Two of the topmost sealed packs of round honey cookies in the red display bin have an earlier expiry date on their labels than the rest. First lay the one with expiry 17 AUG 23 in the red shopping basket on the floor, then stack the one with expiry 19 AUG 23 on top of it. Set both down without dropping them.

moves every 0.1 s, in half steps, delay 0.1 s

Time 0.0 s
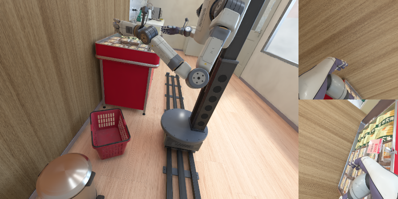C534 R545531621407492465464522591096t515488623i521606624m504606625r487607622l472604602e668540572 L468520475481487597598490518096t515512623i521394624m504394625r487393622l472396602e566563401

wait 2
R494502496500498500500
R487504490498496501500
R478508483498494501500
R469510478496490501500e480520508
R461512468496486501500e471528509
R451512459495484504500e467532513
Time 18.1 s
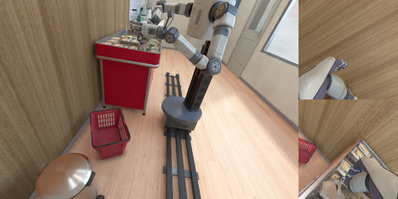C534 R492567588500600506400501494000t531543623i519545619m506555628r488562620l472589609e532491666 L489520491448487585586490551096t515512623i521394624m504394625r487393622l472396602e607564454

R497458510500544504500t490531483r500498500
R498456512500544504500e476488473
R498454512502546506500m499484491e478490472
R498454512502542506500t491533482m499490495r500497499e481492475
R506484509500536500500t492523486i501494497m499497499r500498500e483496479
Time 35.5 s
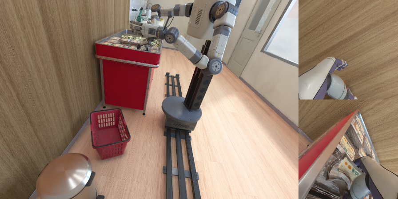C534 R498590602510591541403500523089t515493624i521598626m504597625r487598621l472593608e520503648 L489520491449487585586490551096t515512623i521394624m504394625r487393622l472396602e608563454

Rt500500501i500491499m500488500r500487500l501497501
Ri500489500m500488500r501487500
Ri500489500m500489500r501501500
Rt500517502i500498500m500499499r501498500l500497501
Rt500531502i500494500m500496499r500497500
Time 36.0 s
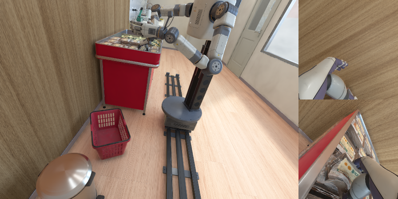C534 R498590602510591541403500523077t516490624i521580626m504584626r487591621l472591609e520503648 L489520491449487585586490551096t515512623i521394624m504394625r487393622l472396602e608563454

Rt500539499i500490499m500492498
Rt500532498i500488499m500490499l501496501
Rt500528496i500488498m500489498
Rt500526495i500487498m500487498r501495500
Rt500526494i500487497m500485498
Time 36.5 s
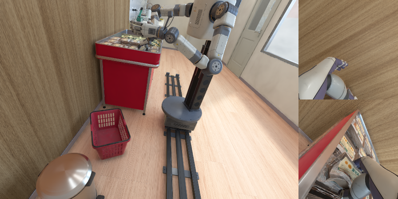C534 R498590602510591541403500523049t517514625i521574625m504582625r487590621l472590609e520503648 L489520491449487585586490551096t515512623i521394624m504394625r487393622l472396602e608563454

Rt500526494i500486497m500484498r500496500
Rt499521496i500488498r500496500
Rt499514497i500492499l500497501
Rt498509499i500494500m501490499
Rt498507499i500496500l500498501
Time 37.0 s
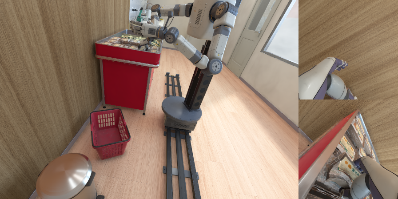C534 R498590602510591541403500523042t517516624i521570624m504576626r488586622l473589609e520503648 L489520491449487585586490551096t515512623i521394624m504394625r487393622l472396602e608563454

Rt498506500i500497500m500492499r500499500l500499500
Rt498506500i500498500
Rt499507500l500501500
Rt499507500i500498500
Rt499511499i500496499
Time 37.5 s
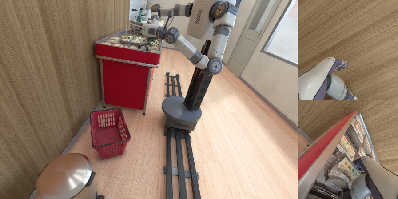C534 R498590602510591541403500523051t517508624i521572625m504576627r488586622l473589609e520503648 L489520491449487585586490551096t515512623i521394624m504394625r487393622l472396602e608563454

Rt499514499i500495499
Rt499517499i500494499m501491498
Rt499515499
Rt499512499i500496499
Rt498510500i500497500m500492498
R500494500t498507500i500498500m500493498r500499500
R500482500500502500500t498507500i500499500
R501472502i500497499e500480504
R503468501t499512500i500496499m500492498
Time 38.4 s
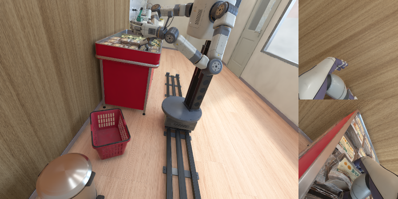C534 R498589602510591541403500524051t517508624i521572626m504576627r488587622l473590609e520502649 L489520491449487585586490551096t515512623i521394624m504394625r487393622l472396602e608563454

R500466500t499516499i499494499m500491498
R499464498t499518499i499494499
R499452498
R500434500t499513499i500496499
R500416500t498510499i500497499m500492498e510460520
